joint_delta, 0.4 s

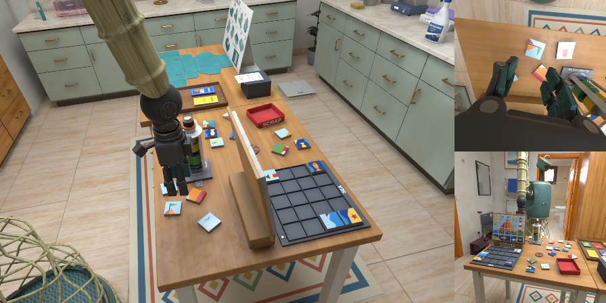R joints 146 14 -17 131 -8 -14 30, 516 -402 119, 0 0 -100, 70 72 -1, 55. Torso joints 662. Base. Camera 238 -891 653, 53 57 -63, 70 -71 -6

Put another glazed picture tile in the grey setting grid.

R419499528522515601512500 B500500500
